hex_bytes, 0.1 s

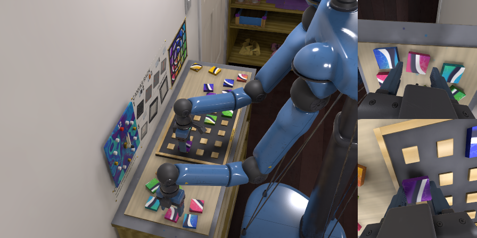R -45 1240 1076, -1 100 0, 30 0 96, 50. L -97 1240 754, 0 100 0, -91 0 42, 60. Base. Camera 1299, -4 71 71, 100 6 0

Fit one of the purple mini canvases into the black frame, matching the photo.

7FE80184380080080086780180085A8008008005B6800800800
